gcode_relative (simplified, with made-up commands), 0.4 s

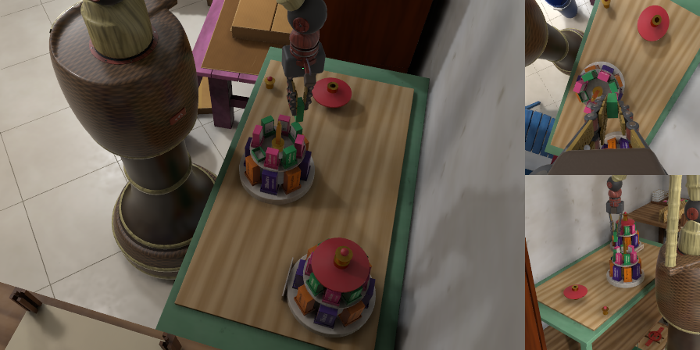R 505 167 1074, 1 0 -100, 64 77 1, 19. Base. Camera 956 -513 1986, -35 42 -84, 76 65 0

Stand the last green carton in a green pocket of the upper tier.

G91 G1 X-40.5 Y-75.4 Z-20.2 A-0.1 B0.4 C13.8 S17.4
